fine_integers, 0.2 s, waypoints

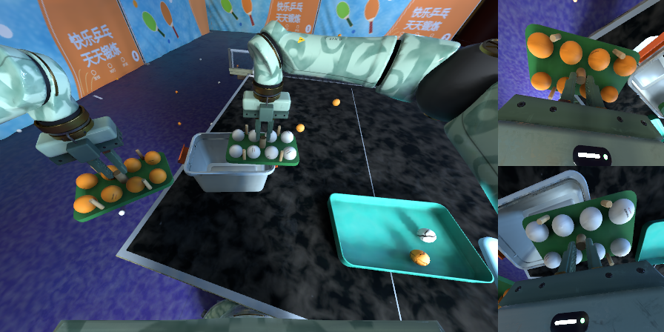R 551 -41 986, 0 0 -100, -5 -100 0, 19. L 418 320 989, 0 0 -100, 50 -86 0, 19. Base. Head 0 50. Camera 172 0 1300, 64 0 -77, 0 -100 0
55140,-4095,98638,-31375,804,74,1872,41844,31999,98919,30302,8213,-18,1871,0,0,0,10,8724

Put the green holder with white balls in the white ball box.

56091,974,98624,-31389,336,-66,29,41309,33270,98947,30890,5884,1,0,0,-2,-2,5,8723
